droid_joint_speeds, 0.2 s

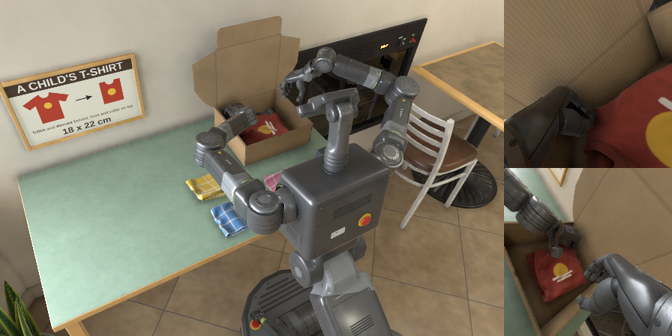R joints 114 55 -89 99 91 -67 17, 554 -218 202, 0 0 -100, 87 50 0, 40, tips 14 19 124, 21 74 125, 4 74 125, -13 75 122, -28 77 109. L joints 95 6 -102 66 34 -50 78, 705 -51 34, 34 -6 -94, -92 16 -35, 0, tips 15 -41 124, 21 -51 126, 4 -49 125, -12 -51 122, -28 -53 109. Torso joints 198. Base. Camera -522 639 1157, 59 -38 -71, -50 -87 4

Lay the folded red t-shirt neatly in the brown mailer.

[0.00, 0.00, 0.00, 0.00, 0.00, 0.00, 0.00, 0.58, 0.000, 0.000, 0.000, 0.000, 0.000, 0.000, 0.000, 0.000, 0.000, 0.000, 0.000, 0.000, 0.000, 0.000, 0.000, -0.05, -0.03, 0.00, -0.04, -0.05, 0.02, 0.02, 0.99, 0.007, -0.047, -0.020, -0.001, 0.032, -0.015, 0.000, 0.018, -0.009, 0.000, 0.010, 0.000, 0.000, 0.010, 0.000, 0.000, 0.000, 0.000, 0.00]
